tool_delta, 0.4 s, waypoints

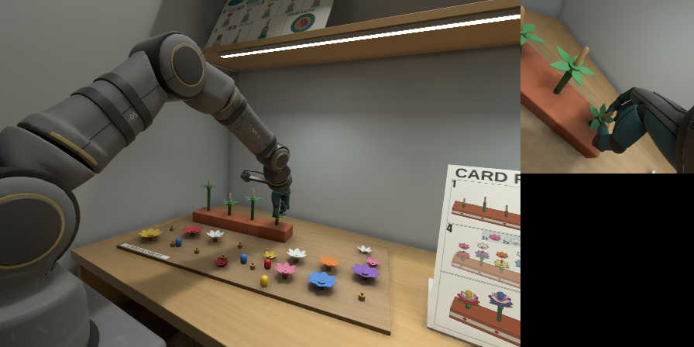R 68 242 741, 0 100 3, 44 -3 90, 11, tips 14 22 90, 15 54 92, 6 37 58. Base. Camera 314, 1 16 99, 100 -5 0

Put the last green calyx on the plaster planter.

R500500503500500500514t499492501i498510500m500500504 B500500500
